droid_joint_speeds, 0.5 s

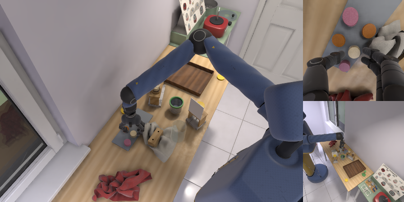R joints 99 1 -117 93 -63 7 -52, 696 170 56, 0 1 -100, -59 -81 0, 48, tips 0 -36 177, 15 34 178, -15 34 178. Torso joints 787. Base. Camera 27 481 1294, 51 -34 -79, -56 -83 0

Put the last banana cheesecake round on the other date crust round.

[-0.04, -0.01, -0.02, -0.02, 0.02, -0.03, -0.01, 0.69, 0.000, 0.000, 0.000, 0.000, 0.000, 0.000, 0.000, 0.000, 0.000, 0.000, 0.000, 0.000, 0.000]
